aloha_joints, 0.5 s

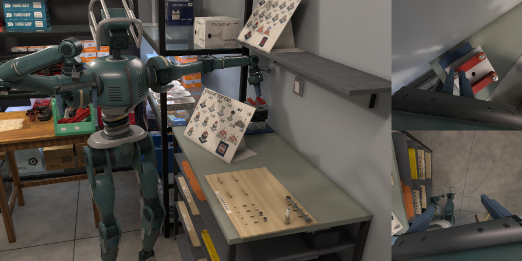R joints 135 63 -102 109 -61 111 -131, 360 -298 418, 0 0 -100, 0 -100 0, 110. L joints 93 103 -90 29 101 -81 -52, 117 852 203, 27 10 -96, 40 -92 1, 13. Torso joints 486. Base. Camera 1558 -643 842, -75 53 -40, 58 82 1
[1.614, 1.801, -1.565, 0.505, 1.758, -1.411, -0.902, 0.12, 2.362, 1.098, -1.773, 1.894, -1.057, 1.930, -2.287, 1.00, 0.486, 0.000, 0.000, 0.000]

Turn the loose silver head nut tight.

[1.587, 1.850, -1.553, 0.618, 1.727, -1.364, -0.665, 0.25, 2.363, 1.100, -1.773, 1.896, -1.057, 1.930, -2.287, 1.00, 0.486, 0.000, 0.000, 0.000]
